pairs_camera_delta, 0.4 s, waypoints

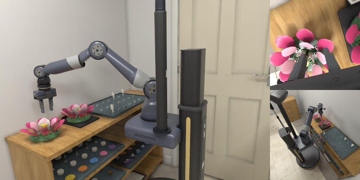R -511 114 1096, 0 97 24, 60 -19 78, 40. Base. Camera 468, -4 -97 -22

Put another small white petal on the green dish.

position x=+66 y=-33 z=+125 rotation rx=-0.3 ry=-0.8 rz=-1.2 | base forward=+0 left=+0 turn_left=+0.0
